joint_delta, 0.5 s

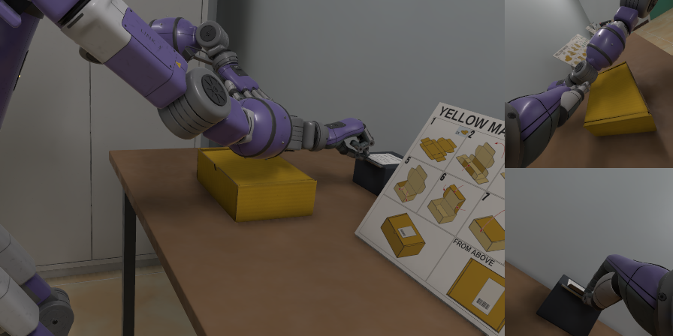R joints 72 3 -55 43 -60 -32 105, 758 -41 850, 72 1 -69, 69 0 72, 0, tips 15 42 123, 16 54 126, 6 44 70, -10 40 62. L joints 66 45 -44 98 80 -63 -33, 515 130 886, 4 -9 -99, -41 91 -10, 29, tips 55 -104 74, 27 -144 97, 5 -153 101, -18 -145 97. Torso joints 438. Base. Camera 42 -1010 1172, 39 87 -31, 92 -39 8

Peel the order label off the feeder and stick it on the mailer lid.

R532533513602678473315500t501511496i503485494m500500495r500501495 L502500500502500499502501t500500501i500500500m500500500r500500501 T499 B500500500
